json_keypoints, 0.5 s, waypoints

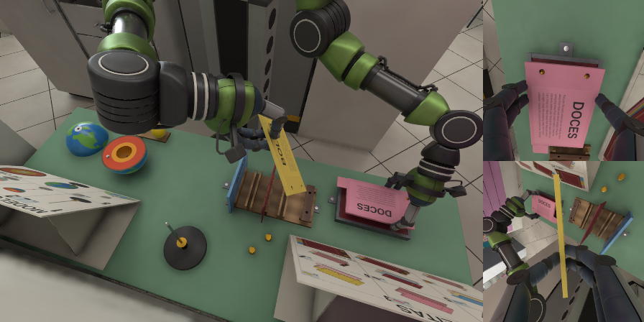R 418 333 314, -42 39 -82, 44 -70 -56, 1, tips 0 -10 145, 12 8 146, -12 8 147. L 286 650 56, 0 -3 -100, 98 17 0, 98, tips 0 56 145, 12 -59 147, -12 -59 147. Base. Camera 684 419 653, -49 -26 -83, -45 89 -1
{"right": {"points": [468.3, 286.3, 412.4, 413.0, 340.1, 319.9, 422.2, 325.4, 308.2], "thumb": [0.0, -10.2, 144.8], "index": [11.5, 8.0, 146.2], "middle": [-11.5, 7.6, 146.6]}, "left": {"points": [285.4, 653.6, 175.8, 343.7, 660.4, 55.7, 227.7, 639.8, 56.0], "thumb": [0.0, 56.2, 145.1], "index": [11.5, -58.8, 146.6], "middle": [-11.5, -58.7, 146.7]}, "base": [0.0, 0.0, 0.000]}

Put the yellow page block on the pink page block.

{"right": {"points": [468.0, 286.1, 413.7, 413.3, 339.0, 320.4, 422.4, 325.1, 309.3], "thumb": [0.0, 10.4, 134.3], "index": [11.5, -10.8, 136.4], "middle": [-11.5, -11.2, 136.7]}, "left": {"points": [285.4, 652.7, 156.6, 336.4, 658.9, 36.5, 234.7, 641.0, 36.8], "thumb": [0.0, 29.3, 144.7], "index": [11.5, -35.8, 147.6], "middle": [-11.5, -34.8, 147.5]}}
